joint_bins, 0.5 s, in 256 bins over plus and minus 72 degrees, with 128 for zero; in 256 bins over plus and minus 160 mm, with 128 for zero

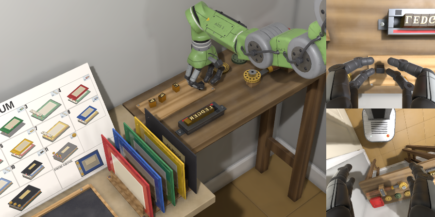R joints -42 -47 93 69 114 154 66, 318 13 241, 0 0 -100, 0 100 0, 126, tips 18 -74 147, 18 74 147, -18 74 147, -18 -74 147. L joints 15 22 29 31 33 -105 -55, 559 329 37, -7 -2 -100, -30 95 0, 26, tips 18 21 130, 18 -21 130, -18 -21 146, -18 21 146. Torso joints 814. Base. Camera -685 804 1210, 70 -19 -69, -30 -95 -5

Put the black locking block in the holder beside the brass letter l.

128 128 128 128 128 128 128 255 128 128 128 128 128 128 128 128 128 128 128 128 128 129 127 127 127 129 127 53 128 128 128 128 128 128 128 134 128 128 122 128 128 128 128 128
